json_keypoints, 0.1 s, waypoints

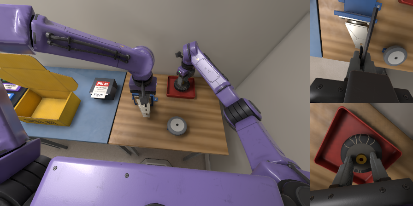R 622 -119 61, 0 0 -100, 70 -71 0, 38. L 399 73 191, -1 1 -100, 0 -100 -1, 12. Base. Head 5 60. Camera 116 6 659, 49 4 -87, 9 -100 0
{"right": {"points": [622.5, -119.3, 181.3, 601.4, -98.7, 61.4, 642.4, -140.2, 61.2]}, "left": {"points": [399.8, 72.7, 310.5, 399.1, 57.6, 190.5, 399.1, 89.1, 190.6]}, "base": [0.0, 0.0, 0.000], "head": [0.087, 1.053]}

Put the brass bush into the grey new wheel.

{"right": {"points": [621.0, -118.1, 174.6, 601.8, -98.8, 54.2, 642.8, -140.2, 55.1]}, "left": {"points": [399.0, 72.4, 310.3, 398.6, 63.0, 190.2, 398.3, 83.0, 190.3]}, "base": [0.0, 0.0, 0.001], "head": [0.086, 1.050]}
